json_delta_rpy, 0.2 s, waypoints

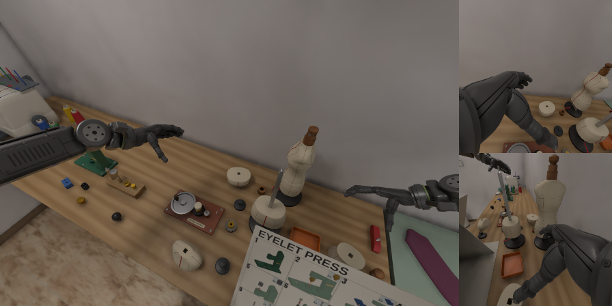R 415 -367 208, -39 51 -77, 79 61 0, 81, tips 13 -23 96, 18 102 96, 3 102 98, -11 103 95, -24 98 78. L 523 200 329, -9 -79 -61, -99 11 1, 81, tips 13 22 97, 18 -100 98, 3 -101 99, -11 -101 96, -23 -97 79. Base. Camera 133 6 722, 69 5 -73, 8 -100 0

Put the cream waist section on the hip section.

{"right": {"position": {"x": -35.1, "y": -12.1, "z": -54.2}, "rotation": {"roll": -2.4, "pitch": -1.5, "yaw": 4.8}, "thumb": {"thumb_x": -0.9, "thumb_y": -0.3, "thumb_z": -0.2}, "index": {"index_x": -0.1, "index_y": 0.0, "index_z": 0.0}, "middle": {"middle_x": 0.0, "middle_y": 0.0, "middle_z": -0.1}, "ring": {"ring_x": 0.1, "ring_y": 0.2, "ring_z": -0.1}, "little": {"little_x": -0.2, "little_y": 0.9, "little_z": -1.0}}, "left": {"position": {"x": 0.2, "y": 0.0, "z": -0.1}, "thumb": {"thumb_x": 0.0, "thumb_y": 0.1, "thumb_z": -0.1}, "middle": {"middle_x": 0.0, "middle_y": -0.1, "middle_z": 0.0}, "ring": {"ring_x": 0.0, "ring_y": -0.1, "ring_z": -0.1}, "little": {"little_x": -0.2, "little_y": -1.4, "little_z": -0.7}}, "base": {"forward": 0.1, "left": 0.1, "turn_left": 0.0}}
